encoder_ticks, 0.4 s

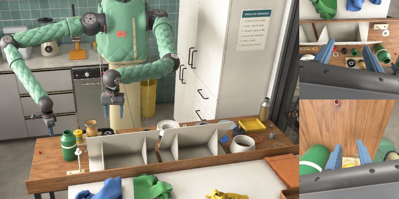R joints 47 82 -84 110 70 -58 106, 535 -577 922, 0 1 -100, -95 -30 0, 34. L joints 76 -3 -67 58 65 -101 40, 918 -210 1233, 0 0 -100, -27 -96 0, 64. Torso joints 934. Base. Camera 2303 -352 2081, -85 20 -48, 23 97 1
2583,2979,1096,3297,2843,1385,3255,34,2913,2016,1282,2703,2790,901,2497,64,934,0,0,2048

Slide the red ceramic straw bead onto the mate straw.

2560,2937,1100,3151,2886,1434,3121,34,2913,2017,1282,2704,2790,901,2498,64,934,0,0,2048
